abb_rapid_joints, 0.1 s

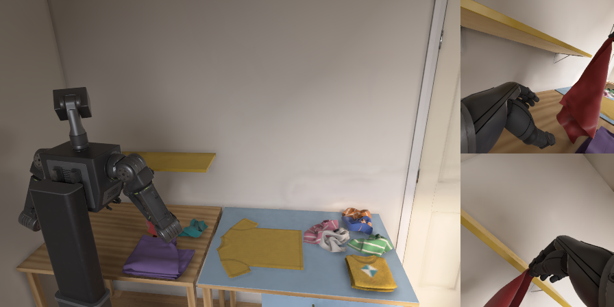R joints 5 25 -56 137 -56 -61 60, 422 -27 1195, 80 13 -58, 58 9 81, 0, tips 11 35 105, 18 42 105, 2 38 106, -10 38 102, -23 40 92. L joints -19 21 9 102 91 -54 -20, 391 194 1001, 2 -83 -56, -98 9 -17, 62, tips 13 -2 104, 17 -77 106, 3 -76 105, -11 -77 102, -23 -78 91. Torso joints 939. Base. Camera -928 -1002 1906, 87 33 -36, 33 -94 -5
T_ROB_R: MoveAbsJ [4.6,25.0,-55.7,136.6,-55.7,-60.8,60.1], vmax, fine, tool0;
T_ROB_R: g_MoveTo 0.0;
T_ROB_R: Set_thumb [11.5,35.2,105.4];
T_ROB_R: Set_index [17.9,42.3,105.5];
T_ROB_R: Set_middle [2.2,38.1,105.5];
T_ROB_R: Set_ring [-10.1,38.1,102.5];
T_ROB_R: Set_little [-23.2,39.9,91.5];
T_ROB_L: MoveAbsJ [-18.7,21.1,9.0,102.4,90.6,-54.4,-20.3], vmax, fine, tool0;
T_ROB_L: g_MoveTo 61.5;
T_ROB_L: Set_thumb [12.8,-2.4,104.5];
T_ROB_L: Set_index [17.4,-76.7,105.7];
T_ROB_L: Set_middle [3.3,-76.2,105.5];
T_ROB_L: Set_ring [-10.7,-77.1,102.3];
T_ROB_L: Set_little [-23.2,-78.4,90.5];
Set_torso [939.4];
Set_base [0.0,0.0,0.0];

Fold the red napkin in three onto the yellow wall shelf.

T_ROB_R: MoveAbsJ [5.0,25.5,-55.6,137.1,-55.6,-60.0,60.2], vmax, fine, tool0;
T_ROB_R: Set_thumb [14.3,57.1,98.2];
T_ROB_R: Set_index [17.0,33.7,102.0];
T_ROB_R: Set_middle [3.5,33.7,103.2];
T_ROB_R: Set_little [-22.7,40.4,91.2];
T_ROB_L: Set_thumb [13.0,-2.6,104.2];
T_ROB_L: Set_middle [2.9,-76.5,105.3];
T_ROB_L: Set_ring [-10.7,-77.2,102.3];
T_ROB_L: Set_little [-23.2,-78.5,90.6];
